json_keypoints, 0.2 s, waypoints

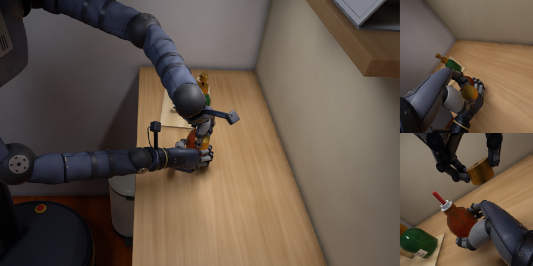R 592 244 60, -1 94 -34, 100 1 0, 59, tips 16 10 124, 21 83 125, 4 85 125, -12 84 121, -28 80 110. L 629 158 171, 1 0 -100, 2 -100 0, 32, tips 15 -23 124, 24 -70 125, 7 -70 125, -10 -43 56, -22 -42 51. Base. Camera 843 -598 865, -21 73 -65, 92 37 11
{"right": {"points": [593.4, 131.5, 101.6, 552.6, 243.7, 60.4, 631.3, 244.6, 60.3], "thumb": [15.7, 10.1, 124.3], "index": [21.4, 83.0, 125.4], "middle": [4.0, 84.6, 125.3], "ring": [-12.2, 84.5, 121.4], "little": [-27.7, 79.5, 109.6]}, "left": {"points": [628.7, 157.9, 290.5, 629.9, 132.3, 170.5, 628.7, 183.8, 170.6], "thumb": [15.5, -23.4, 124.1], "index": [23.8, -70.3, 125.2], "middle": [6.5, -69.5, 124.9], "ring": [-10.1, -43.0, 55.9], "little": [-21.8, -42.0, 51.0]}, "base": [0.0, 0.0, 0.000]}

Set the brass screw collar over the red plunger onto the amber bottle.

{"right": {"points": [593.1, 131.7, 101.6, 559.8, 244.0, 60.4, 623.6, 244.8, 60.3], "thumb": [17.8, 48.0, 115.3], "index": [20.0, 61.9, 122.2], "middle": [4.9, 71.6, 123.1], "ring": [-12.2, 78.7, 120.7], "little": [-27.6, 79.4, 109.6]}, "left": {"points": [611.8, 198.8, 326.6, 616.1, 181.1, 206.6, 606.7, 216.5, 206.6], "thumb": [16.5, -40.5, 120.0], "index": [22.6, -61.9, 123.4], "middle": [6.3, -62.3, 122.7], "ring": [-10.4, -42.6, 56.0], "little": [-21.4, -42.0, 51.0]}}
